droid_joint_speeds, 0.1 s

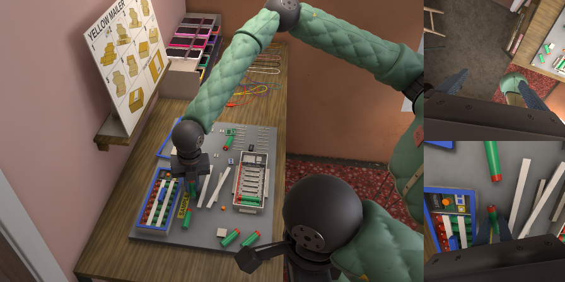R joints 116 10 -125 83 -59 66 139, 844 80 38, 0 0 -100, -99 -17 0, 17. L joints 146 72 -121 104 111 -108 31, 630 536 325, 0 0 -100, 0 -100 0, 110. Torso joints 489. Camera 741 786 865, 4 -74 -67, -100 -4 -2

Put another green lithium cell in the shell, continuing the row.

[0.02, 0.00, 0.01, -0.01, 0.02, 0.03, -0.01, 0.87, 0.00, 0.00, 0.00, 0.00, 0.00, 0.00, 0.00, 0.00, 0.001]
